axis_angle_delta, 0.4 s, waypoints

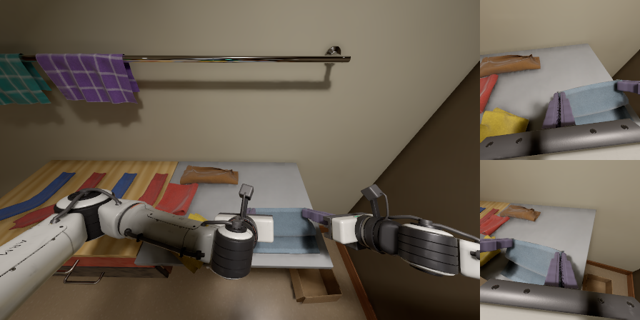R 414 -212 845, 63 34 -70, 22 -94 -25, 5. L 416 -33 846, 66 -17 -73, -12 -99 12, 4. Base. Head 0 42. Camera 154 0 1304, 74 0 -67, 0 -100 0

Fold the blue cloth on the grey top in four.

right position: 1.8 0.0 1.5; rotation: 0.04 -0.99 -0.12 0.6; gripper: 0.7
left position: 1.8 0.0 1.5; rotation: -0.38 -0.92 -0.01 0.1; gripper: 0.6
base: 0.0 0.0 0.0
